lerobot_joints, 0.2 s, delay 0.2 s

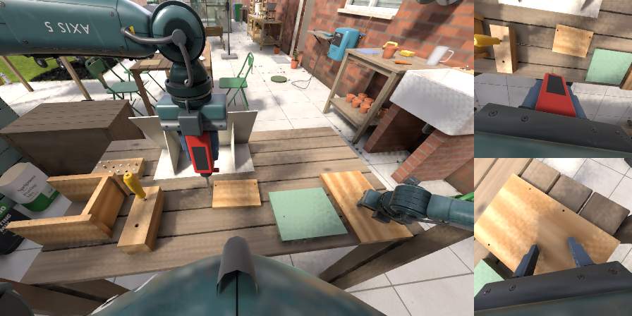R joints 65 82 -100 114 -143 57 -88, 402 -448 33, 40 -29 -87, -59 -81 0, 59. L joints 121 29 -102 110 -63 84 -103, 377 75 307, -1 -1 -100, 1 -100 1, 42. Torso joints 400. Base. Head 0 44. Camera 110 3 551, 72 0 -69, 0 -100 0
{"right_j1.pos": 65.4, "right_j2.pos": 82.2, "right_j3.pos": -100.1, "right_j4.pos": 114.5, "right_j5.pos": -143.1, "right_j6.pos": 56.5, "right_j7.pos": -88.0, "right_grip.pos": 53, "left_j1.pos": 120.5, "left_j2.pos": 28.8, "left_j3.pos": -102.0, "left_j4.pos": 109.7, "left_j5.pos": -63.1, "left_j6.pos": 84.4, "left_j7.pos": -103.0, "left_grip.pos": 38, "t1.pos": 399.6, "forward.pos": 0.0, "left.pos": 0.0, "turn_left.pos": 0.0, "pan.pos": 0.0, "tilt.pos": 44.0}

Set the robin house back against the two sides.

{"right_j1.pos": 62.2, "right_j2.pos": 86.3, "right_j3.pos": -102.0, "right_j4.pos": 117.3, "right_j5.pos": -144.5, "right_j6.pos": 53.6, "right_j7.pos": -86.1, "right_grip.pos": 54, "left_j1.pos": 120.6, "left_j2.pos": 28.2, "left_j3.pos": -101.9, "left_j4.pos": 109.0, "left_j5.pos": -62.8, "left_j6.pos": 84.7, "left_j7.pos": -103.0, "left_grip.pos": 29, "t1.pos": 398.4, "forward.pos": 0.0, "left.pos": 0.0, "turn_left.pos": 0.0, "pan.pos": 0.0, "tilt.pos": 44.0}
